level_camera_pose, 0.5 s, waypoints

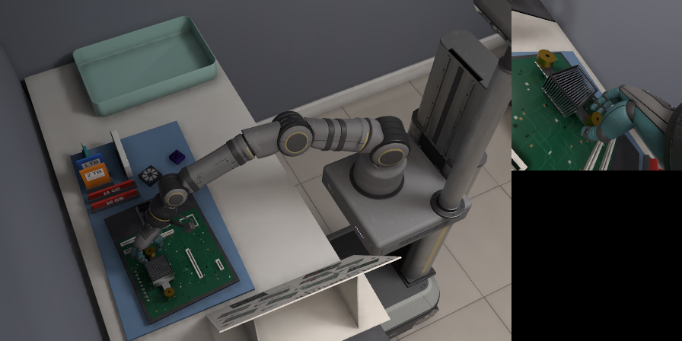R -295 1340 700, 1 100 2, -81 2 -58, 31, tips 13 17 105, 20 61 105, 5 61 106. Base. Camera 1398, -2 81 58, 100 2 0
R426835425501600502419502442031t500500500i500500500m500500500 B500500500

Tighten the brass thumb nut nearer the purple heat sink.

R426834426500600500429500430030t500502500i500498500m500498500 B500499500
